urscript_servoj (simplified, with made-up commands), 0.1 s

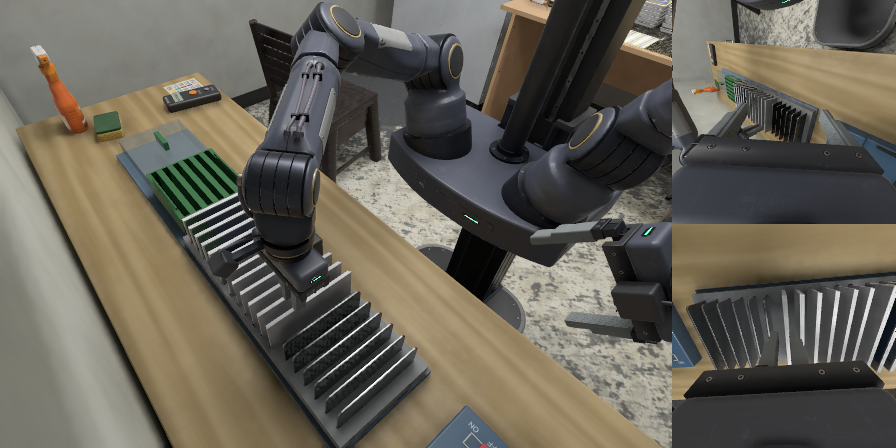R joints -12 70 37 45 -52 85 -138, 607 29 938, 0 0 -100, 0 -100 0, 15. L joints 24 11 -4 97 23 84 -33, 385 281 1060, 0 -70 -71, 0 71 -70, 105. Torso joints 508. Base. Camera 777 316 1449, -45 -52 -73, -77 64 2
right: servoj([-0.2073, 1.2300, 0.6442, 0.7922, -0.9083, 1.4880, -2.4163])
right: rq_move(221)
left: servoj([0.4138, 0.1962, -0.0731, 1.7005, 0.3950, 1.4608, -0.5728])
left: rq_move(12)
set_torso([0.508])
set_base([0.000, 0.000, 0.0000])

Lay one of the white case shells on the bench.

right: servoj([-0.2006, 1.2331, 0.6415, 0.8045, -0.9100, 1.4745, -2.4126])
set_base([0.000, 0.000, -0.0001])
